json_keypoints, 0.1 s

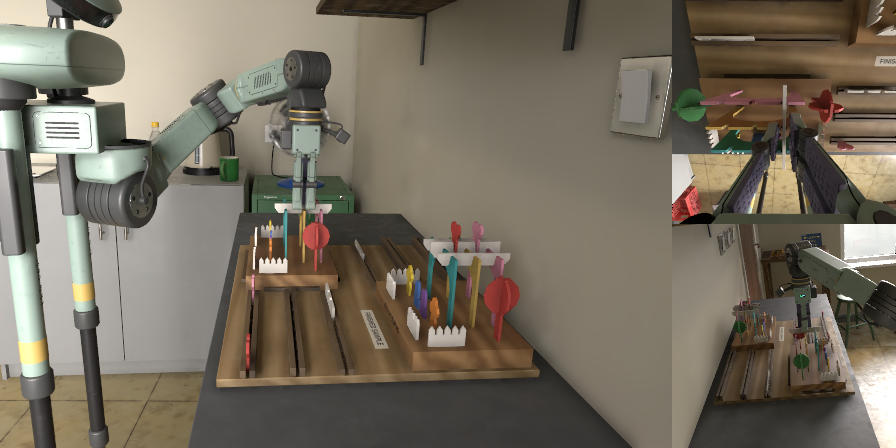R 581 -23 163, -1 0 -100, -1 -100 0, 13. Base. Camera 501 -1075 386, 13 96 -25, 99 -13 3
{"arm": {"points": [582.0, -23.0, 282.6, 581.4, -6.2, 162.6, 581.1, -39.2, 162.6]}, "base": [0.0, 0.0, 0.000]}

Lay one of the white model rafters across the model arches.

{"arm": {"points": [581.9, -22.9, 285.2, 581.5, -6.2, 165.3, 581.1, -39.2, 165.2]}, "base": [-0.1, -0.2, 0.000]}
